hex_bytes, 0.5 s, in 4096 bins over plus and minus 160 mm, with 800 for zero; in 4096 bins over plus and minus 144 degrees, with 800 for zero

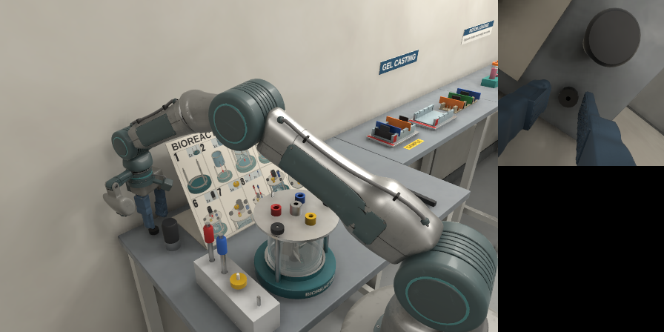R -298 643 837, 0 100 0, -49 0 -87, 36. Base. Camera 698, -2 49 87, 100 4 0

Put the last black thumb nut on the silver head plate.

7EB7FF9DC80080080098F800800800
